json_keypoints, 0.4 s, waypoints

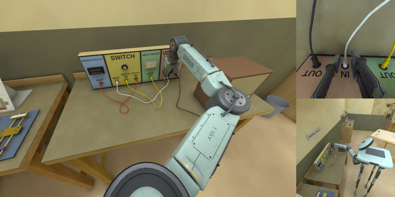R 883 -156 64, 31 7 -95, -23 97 0, 27. Base. Head -2 45. Camera 238 -3 479, 71 -2 -70, -3 -100 0
{"arm": {"points": [845.3, -164.8, 177.4, 888.3, -178.8, 63.8, 877.5, -133.3, 63.7]}, "base": [0.0, 0.0, 0.000], "head": [-0.033, 0.780]}

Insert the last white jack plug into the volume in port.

{"arm": {"points": [795.0, -170.0, 217.9, 844.9, -200.5, 107.3, 829.0, -132.0, 103.7]}, "base": [0.1, 0.0, 0.000], "head": [-0.032, 0.779]}
